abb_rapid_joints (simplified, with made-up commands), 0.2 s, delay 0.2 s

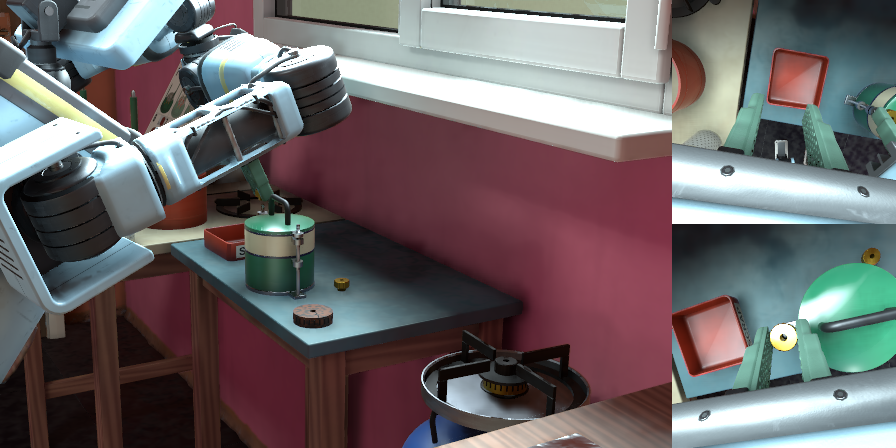R joints 148 10 -95 100 -95 89 102, 528 12 883, 42 -8 -91, -21 -98 -1, 24. L joints 141 38 -74 101 93 -103 -127, 555 175 968, 27 -5 -96, -17 -99 0, 38. Torso joints 235. Base. Camera -342 -1289 1255, 60 76 -26, 79 -62 1
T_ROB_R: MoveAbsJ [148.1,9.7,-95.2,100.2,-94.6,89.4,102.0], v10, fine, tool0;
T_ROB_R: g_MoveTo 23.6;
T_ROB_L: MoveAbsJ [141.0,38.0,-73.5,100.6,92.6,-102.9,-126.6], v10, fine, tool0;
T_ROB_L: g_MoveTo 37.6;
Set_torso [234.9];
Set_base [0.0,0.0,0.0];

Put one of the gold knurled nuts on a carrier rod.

T_ROB_R: MoveAbsJ [147.9,9.7,-95.4,100.2,-95.0,89.1,102.2], v10, fine, tool0;
T_ROB_R: g_MoveTo 0.2;
Set_base [-0.1,0.0,0.0];
